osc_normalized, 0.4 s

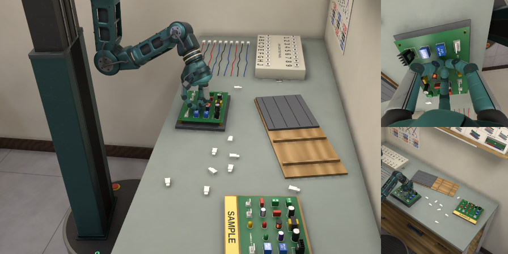R 329 -89 49, 0 0 -100, -66 75 0, 4, tips 0 -10 152, 9 5 152, -9 5 152. Base. Camera 357 -1232 715, -4 84 -55, 100 2 -4

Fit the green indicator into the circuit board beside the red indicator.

[-0.002, 0.001, -0.015, 0.000, 0.000, 0.000, 1.00, 0.000, -0.035, 0.022, 0.047, 0.025, 0.032, -0.047, 0.025, 0.032, 0.000, 0.000, 0.000]
